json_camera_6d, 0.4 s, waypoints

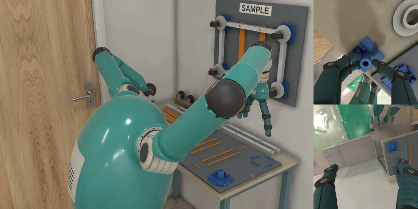R 322 59 1160, 3 93 38, -33 -35 88, 126, tips 0 -75 146, 12 74 147, -12 74 147. L -33 143 1910, 2 93 37, 98 6 -21, 28, tips 0 23 145, 12 -23 146, -12 -21 146. Base. Camera 1691, -3 -93 -38
{"right": {"position": [0.322, 0.059, 1.160], "rotation": [-0.945, 0.149, -0.291, -0.325, -0.348, 0.879], "gripper": 0.126, "thumb": [0.000, -0.075, 0.146], "index": [0.012, 0.074, 0.147], "middle": [-0.012, 0.074, 0.147]}, "left": {"position": [-0.033, 0.143, 1.910], "rotation": [0.215, -0.366, 0.905, 0.976, 0.062, -0.207], "gripper": 0.028, "thumb": [0.000, 0.023, 0.145], "index": [0.012, -0.023, 0.146], "middle": [-0.012, -0.021, 0.146]}, "base": [0.000, 0.000, 0.000]}

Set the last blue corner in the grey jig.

{"right": {"position": [0.322, 0.059, 1.160], "rotation": [-0.945, 0.148, -0.291, -0.325, -0.347, 0.880], "gripper": 0.126, "thumb": [0.000, -0.075, 0.146], "index": [0.012, 0.074, 0.147], "middle": [-0.012, 0.074, 0.147]}, "left": {"position": [-0.033, 0.143, 1.909], "rotation": [0.215, -0.368, 0.905, 0.976, 0.050, -0.211], "gripper": 0.003, "thumb": [0.000, 0.000, 0.137], "index": [0.012, -0.004, 0.141], "middle": [-0.012, -0.003, 0.140]}, "base": [0.000, 0.000, -0.001]}
